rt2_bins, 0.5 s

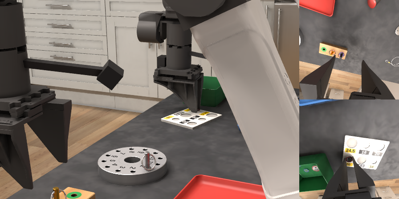R 406 -301 818, 3 0 -100, -1 100 0, 19. L 398 294 922, -1 1 -100, -5 100 1, 75. Camera 55 748 1169, 39 -87 -29, -92 -40 -3

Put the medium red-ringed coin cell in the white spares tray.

0 128 128 128 128 128 128 140 128 128 128 128 128 128 0
